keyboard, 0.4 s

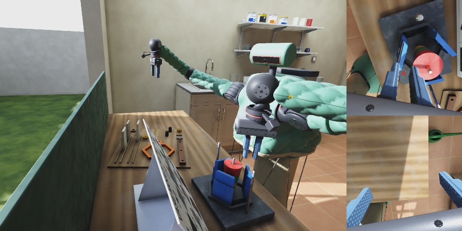R -125 169 1403, 0 100 0, -38 0 92, 110. L 254 302 529, 0 100 0, -98 0 18, 18. Camera 1344, 1 32 95, 100 -3 0

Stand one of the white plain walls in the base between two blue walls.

R> s1 L> a46 r15 w30 q1 z12
